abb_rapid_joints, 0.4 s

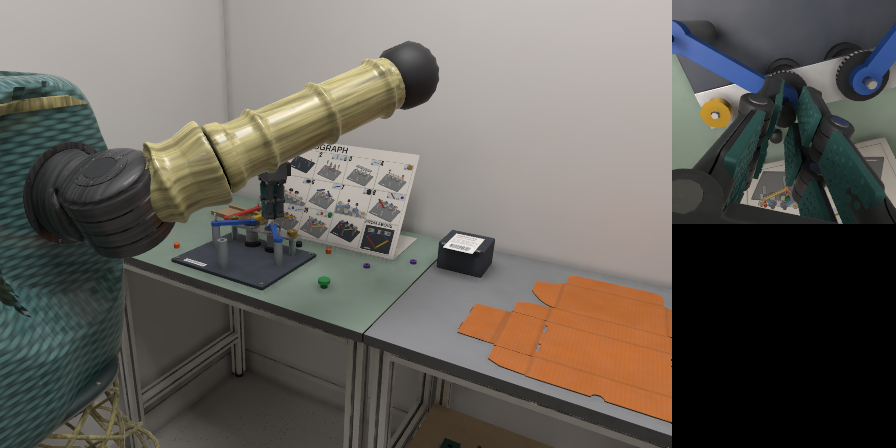R joints 116 38 60 113 -76 -71 -76, 676 -111 124, 1 0 -100, 60 80 0, 13. Torso joints 565. Base. Camera -446 -786 563, 86 37 -34, 41 -91 3
MoveAbsJ [116.1,38.0,60.3,112.9,-76.0,-70.8,-75.8], vmax, fine, tool0;
g_MoveTo 13.5;
Set_torso [564.9];
Set_base [0.0,0.0,0.0];

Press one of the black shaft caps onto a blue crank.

MoveAbsJ [115.7,37.9,59.8,113.1,-76.5,-70.2,-75.6], vmax, fine, tool0;
g_MoveTo 0.3;
Set_base [-0.1,0.0,0.0];
